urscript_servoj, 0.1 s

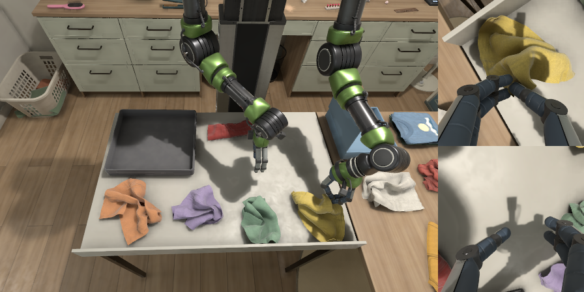R joints -39 0 84 17 -108 38, 347 9 63, 19 0 -98, 98 5 19, 49, tips 0 -9 146, 12 57 147, -12 57 147. L joints 10 9 77 30 -102 44, 526 242 93, 24 0 -97, -55 -83 -14, 0, tips 0 6 143, 12 -6 145, -12 -6 145. Torso joints 800. Base. Camera 828 -177 868, -55 5 -83, 4 100 3
servoj([-0.6733, -0.0025, 1.4741, 0.2953, -1.8825, 0.6602]) # right
rq_move(155) # right
set_thumb([0.000, -0.009, 0.146]) # right
set_index([0.012, 0.057, 0.147]) # right
set_middle([-0.012, 0.057, 0.147]) # right
servoj([0.1793, 0.1639, 1.3470, 0.5239, -1.7841, 0.7636]) # left
rq_move(255) # left
set_thumb([0.000, 0.006, 0.143]) # left
set_index([0.012, -0.006, 0.145]) # left
set_middle([-0.012, -0.006, 0.145]) # left
set_torso([0.800])
set_base([0.000, 0.000, 0.0000])

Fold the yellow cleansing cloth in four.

servoj([-0.6728, -0.0017, 1.4726, 0.2948, -1.8818, 0.6596]) # right
rq_move(156) # right
set_middle([-0.012, 0.058, 0.147]) # right
servoj([0.1746, 0.0433, 1.5954, 0.5135, -1.7879, 0.6826]) # left
set_thumb([0.000, -0.001, 0.139]) # left
set_index([0.012, 0.000, 0.142]) # left
set_middle([-0.012, 0.001, 0.142]) # left
set_base([0.000, 0.000, 0.0001])
